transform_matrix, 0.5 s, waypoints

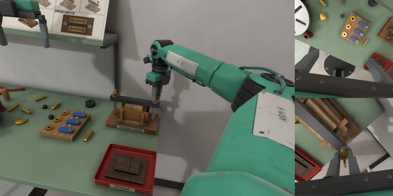R 693 -410 168, 0 -1 -100, 62 -79 1, 18. L 684 47 374, 0 0 -100, 0 -100 0, 110. Camera 119 -240 503, 84 -19 -50, -17 -98 10
right matrix: 0.788 0.615 -0.004 0.693 0.615 -0.788 -0.010 -0.410 -0.010 0.006 -1.000 0.168; gripper: 0.018
left matrix: 1.000 0.002 -0.002 0.684 0.002 -1.000 0.002 0.047 -0.002 -0.002 -1.000 0.374; gripper: 0.110

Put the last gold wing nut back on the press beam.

right matrix: 0.998 0.058 0.000 0.692 0.058 -0.998 -0.004 -0.411 0.000 0.004 -1.000 0.161; gripper: 0.000
left matrix: 1.000 0.002 -0.002 0.684 0.002 -1.000 0.002 0.046 -0.002 -0.002 -1.000 0.374
